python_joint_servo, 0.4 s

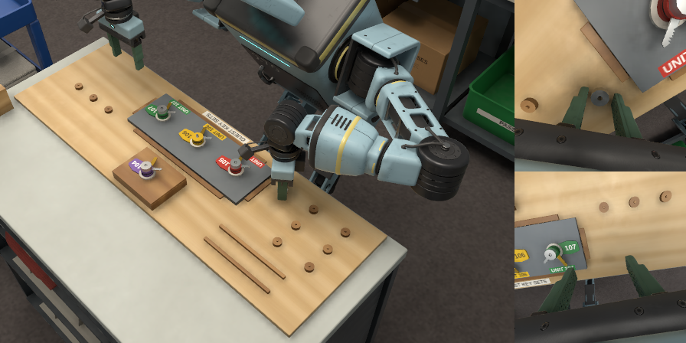R joints 141 54 -80 119 -67 106 65, 408 -240 154, -1 0 -100, 8 -100 0, 70. L joints 137 61 -97 136 -81 89 23, 367 243 25, 0 0 -100, -79 -62 -1, 34. Torso joints 336. Base. Camera 1026 804 1097, -46 -45 -76, -70 72 0
right.servo_j([2.468, 0.943, -1.404, 2.081, -1.162, 1.850, 1.137])
right.gripper.move(0.070)
left.servo_j([2.392, 1.073, -1.694, 2.382, -1.409, 1.560, 0.394])
left.gripper.move(0.034)
torso.move(0.336)
base.move(0.000, 0.000, 0.000)

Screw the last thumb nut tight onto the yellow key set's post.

left.servo_j([2.391, 1.079, -1.692, 2.387, -1.414, 1.554, 0.393])
left.gripper.move(0.019)
